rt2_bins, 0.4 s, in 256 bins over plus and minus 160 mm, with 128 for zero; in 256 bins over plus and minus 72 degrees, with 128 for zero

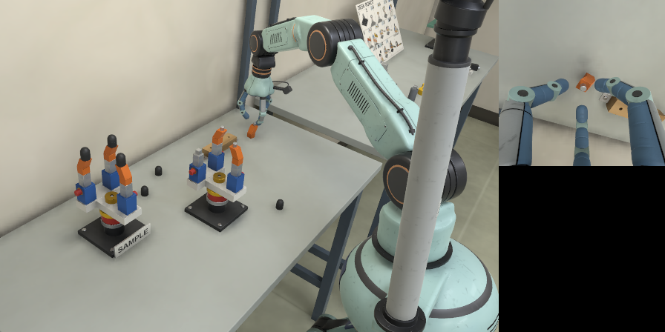R 562 -310 872, -1 0 -100, 13 99 0, 41, tips 0 -29 146, 25 14 147, -25 14 146. Base. Camera -138 848 1609, 43 -70 -57, -81 -58 11

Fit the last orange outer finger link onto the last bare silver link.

0 128 130 101 128 128 126 206 128 131 127 124 126 126 131 126 127 128 128 128
